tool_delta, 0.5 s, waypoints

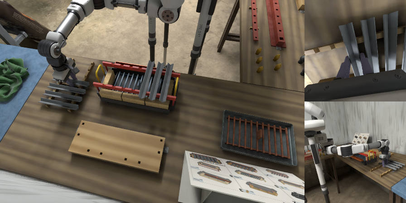R -424 739 521, 0 100 0, -23 0 -97, 27. Base. Camera 770, -2 88 48, 100 3 0

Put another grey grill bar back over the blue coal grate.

R519498399500500488491 B500500500
